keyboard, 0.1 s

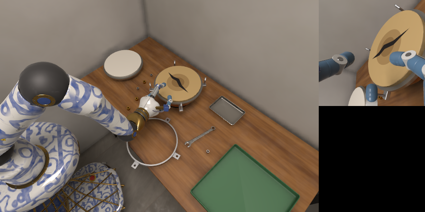R -33 672 518, 50 23 84, -13 97 -19, 55, tips 0 -35 147, 31 18 146, -31 18 146. Base. Camera 1642, -6 83 55, 100 7 0

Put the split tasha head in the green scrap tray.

> f15 x1
